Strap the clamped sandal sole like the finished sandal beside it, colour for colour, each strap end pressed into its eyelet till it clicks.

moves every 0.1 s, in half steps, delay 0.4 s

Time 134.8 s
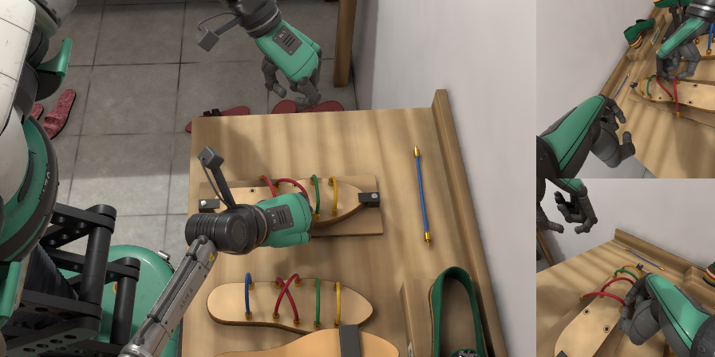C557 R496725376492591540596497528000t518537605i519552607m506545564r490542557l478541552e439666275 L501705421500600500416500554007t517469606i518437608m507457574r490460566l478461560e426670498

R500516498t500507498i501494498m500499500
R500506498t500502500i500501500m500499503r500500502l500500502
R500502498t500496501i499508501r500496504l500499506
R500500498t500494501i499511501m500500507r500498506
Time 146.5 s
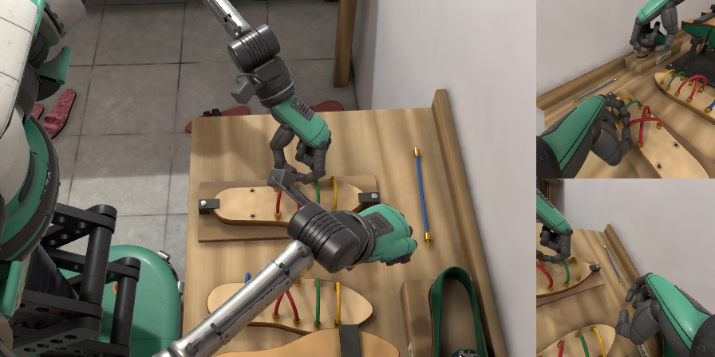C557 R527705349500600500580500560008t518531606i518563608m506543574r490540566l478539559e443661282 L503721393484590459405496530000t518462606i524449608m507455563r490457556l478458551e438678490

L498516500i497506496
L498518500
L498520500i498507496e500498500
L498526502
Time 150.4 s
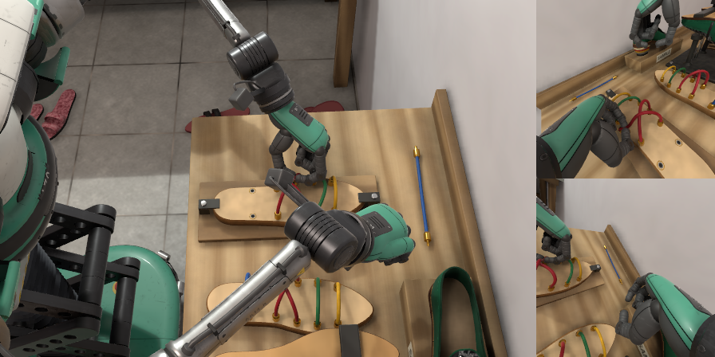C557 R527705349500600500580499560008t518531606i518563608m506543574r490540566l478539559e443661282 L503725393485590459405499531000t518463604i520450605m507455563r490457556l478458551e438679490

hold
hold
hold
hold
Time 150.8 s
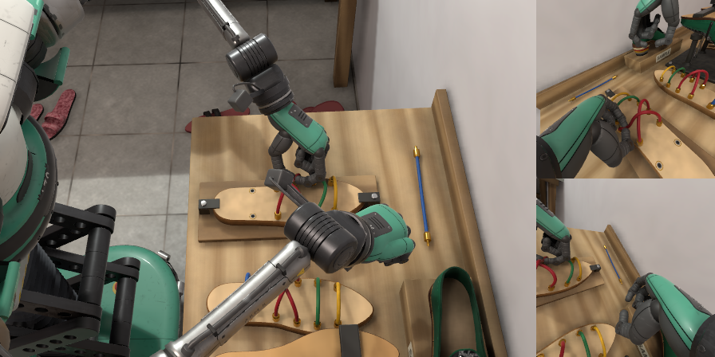C557 R527705349501600500580499560008t518531606i518563608m506543574r490540566l478539559e443661282 L503725392485590459405499531000t518463604i520450605m507455563r490457556l478458551e438679490

hold
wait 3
L504534508
L504536512
L504536512
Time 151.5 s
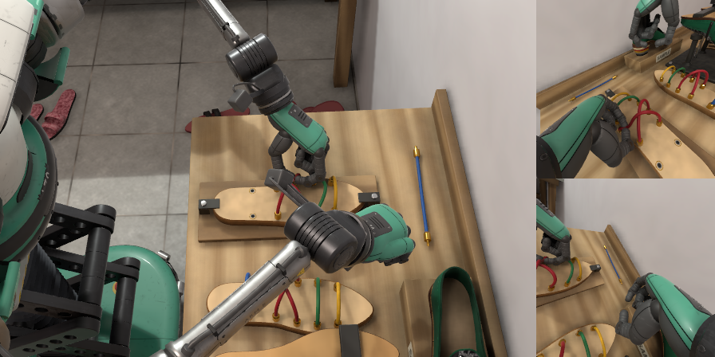C557 R527705349501600500580499560008t518531606i518563608m506543574r490540566l478539559e443661282 L503725392485590459405499531000t518463604i520450605m507455563r490457556l478458551e438679490

hold
hold
hold
hold
hold
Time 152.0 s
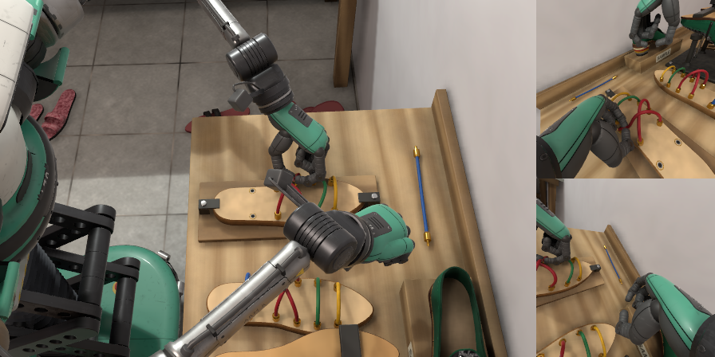C557 R527705349501600500580499560008t518531606i518563608m506543574r490540566l478539559e443661282 L503725393486590458405499531000t518464604i520450605m507455563r490457556l478458551e438680490

hold
hold
hold
hold
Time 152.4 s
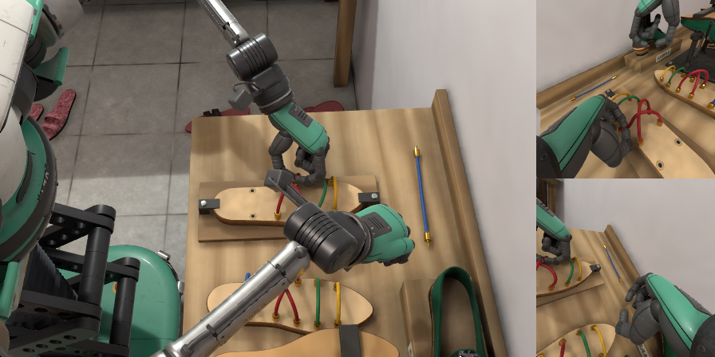C557 R527705349501600500580499560008t518531606i518563608m506543574r490540566l478539559e443661282 L503725393486590459405499531000t518464604i520450605m507455563r490457556l478458551e438680490

hold
hold
L506536512
L508538516
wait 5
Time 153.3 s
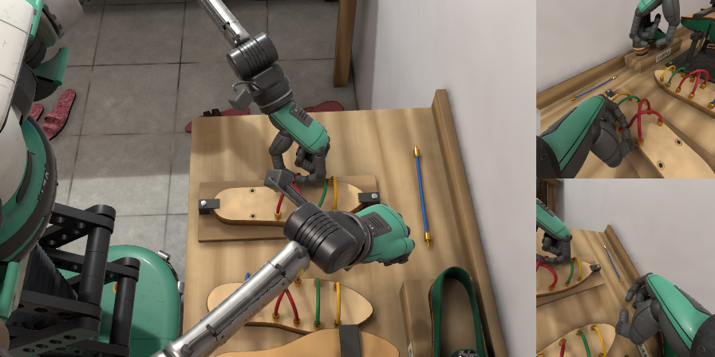C557 R527705349501600500580499560008t518531606i518563608m506543574r490540566l478539559e443661282 L503725393485590458405499531000t518464604i520450605m507455563r490457556l478458551e438680490

hold
hold
hold
hold
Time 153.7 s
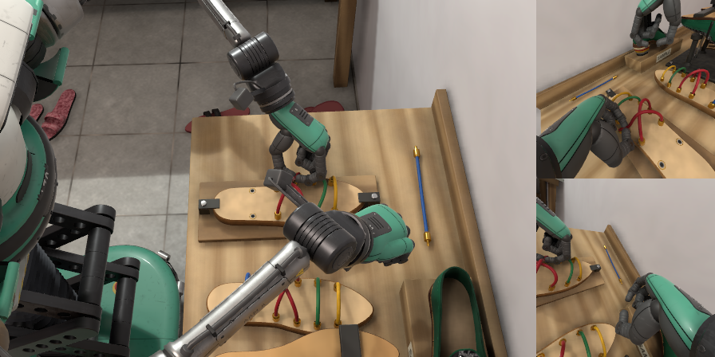C557 R527705349501600500580499560008t518531606i518563608m506543574r490540566l478539559e443661282 L503725393485590458405499531000t519464604i520450605m507455562r490457556l478458551e438680490

hold
hold
L508538514
L510540516
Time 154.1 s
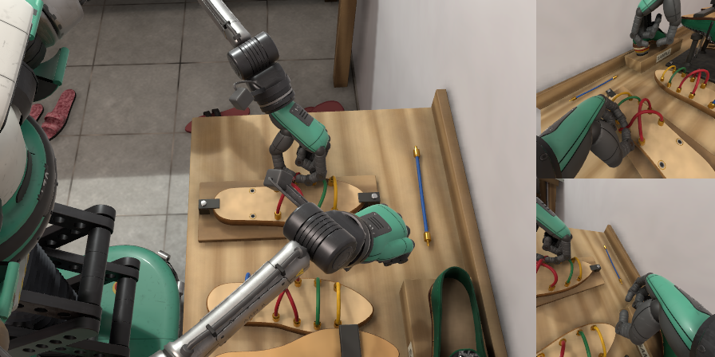C557 R527705349501600500580499560008t518531606i518563608m506543574r490540566l478539559e443661282 L503725393485590458405499531000t519464604i520450605m507455562r490457556l478458551e438680490

hold
L510540516
hold
hold
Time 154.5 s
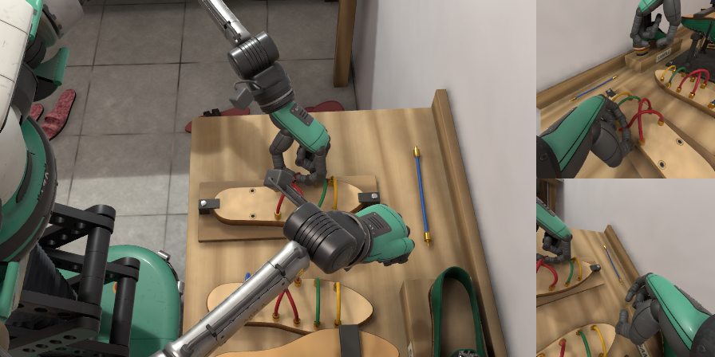C557 R527705349501600500580499560008t518531606i518563608m506543574r490540566l478539559e443661282 L503725393485590458405499531000t519464604i520450605m507455562r490457556l478458551e438680490

L510522516t499492499i500504500m500500501l500500501
L510506516t499497500i499497501m500501505r500501502l500500503
L510500514t499503502i498490503m500500508r500502505l501502507
L508502512t499505501i498487502m500500507r500502509l501502504
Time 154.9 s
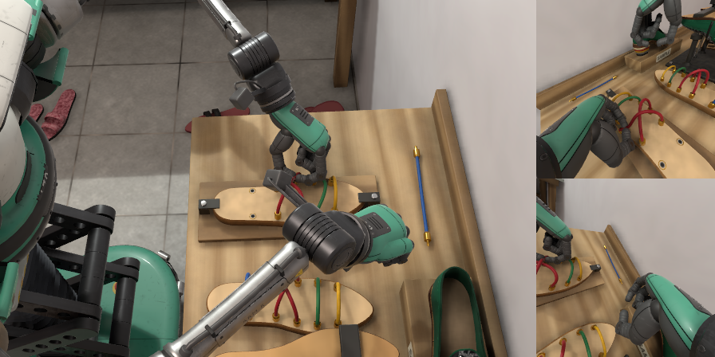C557 R526705349501600500580499560008t518531606i518563608m506543574r490540566l478539559e443661282 L503725393485590458405499532000t519464604i520450605m507456562r490457556l478458551e438680490

L506502508t499505501i498487503m499500508l500501503
L506502508t500503500i498486503m499500504r500500504l500500502
L510498512i498487503m500500503r500500502
L512494516i497488503
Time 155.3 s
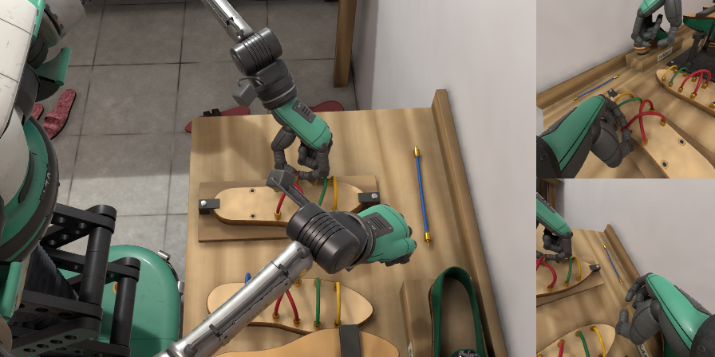C557 R527705349500600500580500560008t518531606i518563608m506543574r490540566l478539559e443661282 L504724394484590459405497531000t518467606i519446605m507456569r490460561l479460556e438679491

L516484524t500499500i497489503l501500501
L518478532
L516482530i498494502
L508488516i500503500l500501501
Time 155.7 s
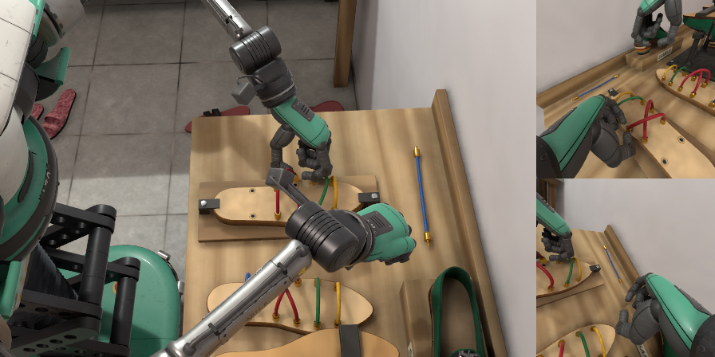C557 R527705349500600500580500560008t518531606i518563608m506543574r490540566l478539559e443661282 L503723396483590460405497532008t518470606i518437607m506456574r490460566l478460558e437679491

L502492506i501507499
hold
hold
hold
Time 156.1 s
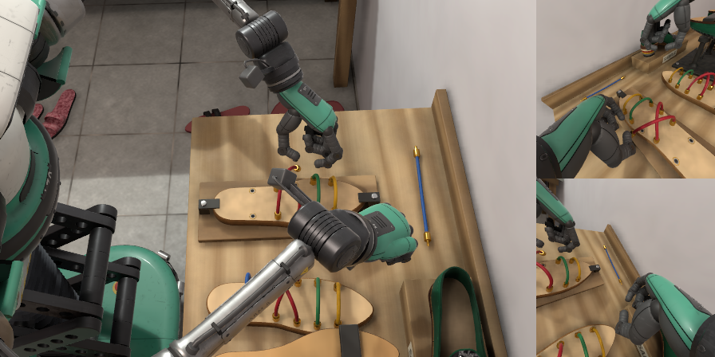C557 R528705350500600500580500560008t518531606i518563608m506543574r490540566l478539559e443661282 L506720400484590459405496531011t518469606i517430609m506456574r490460566l479460559e436679492

hold
hold
hold
hold
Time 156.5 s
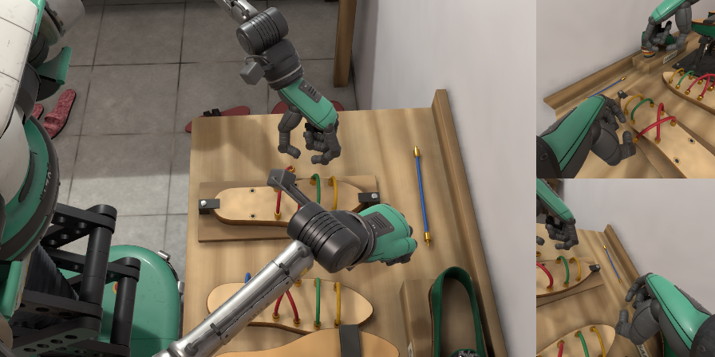C557 R528705349500600500580500560008t518531606i518563608m506543574r490540566l478539559e443661282 L506720400484590459405496531008t518469606i518436608m506456574r490460566l478461559e435679492

hold
hold
hold
hold
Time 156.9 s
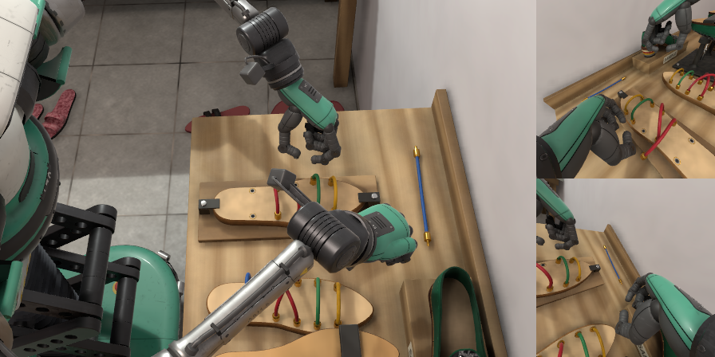C557 R528705349500600500580500560008t518531606i518563608m506543574r490540566l478539559e443661282 L506720400484590459405496531008t518469606i518436608m506456574r490460566l478461559e435679492

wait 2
L500500502
hold
L496500502504498498500
L490500502508494496500
L480498506518486492500
L468498510528478488500e496468498
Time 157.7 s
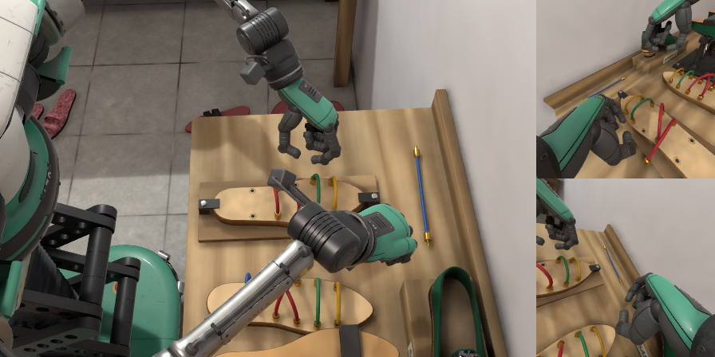C557 R528705349500600500580500560008t518531606i518563608m506543574r490540566l478539559e443661282 L506720401484590459405496531008t518469606i518436608m506456574r490460566l478461559e435679493

L460498510536474484500
L458498512540470482500
L458502512540470482500
L460504510540470482500
